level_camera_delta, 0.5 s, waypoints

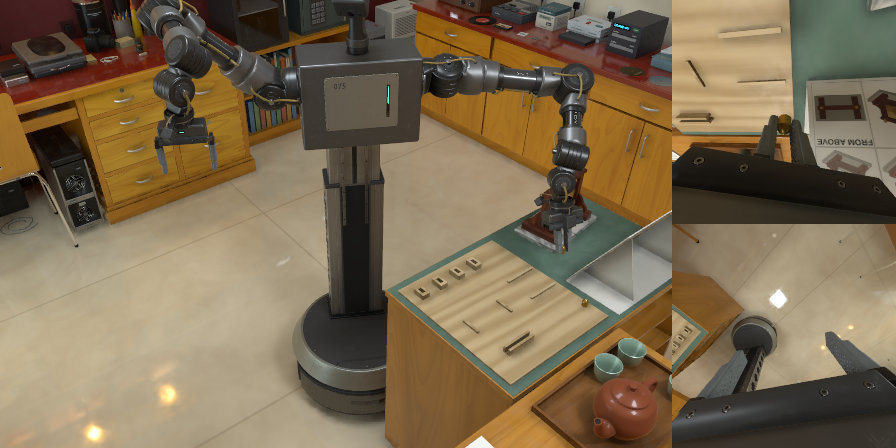R -389 788 1330, 0 100 0, -99 0 -11, 110. L 643 1184 1461, 11 94 -32, 95 0 31, 18. Base. Camera 1332, -2 59 81, 100 3 0

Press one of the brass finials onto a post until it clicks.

R500500500 L571453665500485500482 B500500500
